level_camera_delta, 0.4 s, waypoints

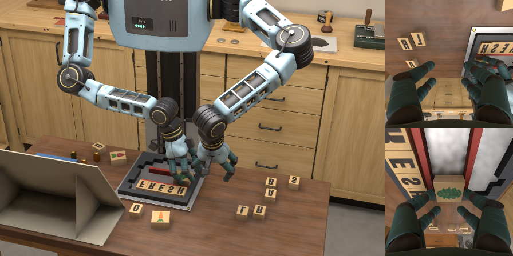R -9 940 1292, 32 94 -9, 27 0 96, 48, tips 19 -31 131, 19 33 131, -19 25 130, -19 -24 130. L 70 858 1196, 11 93 35, -96 0 29, 52, tips 19 34 131, 19 -34 131, -19 -34 131, -19 34 131. Base. Camera 991, 0 51 86, 100 0 0

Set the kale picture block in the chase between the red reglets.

R492482500500500500511t500495500i500504500m500510501r500489501 L500500500500500500504t500502500i500497500m500497500r500503500 B500500500
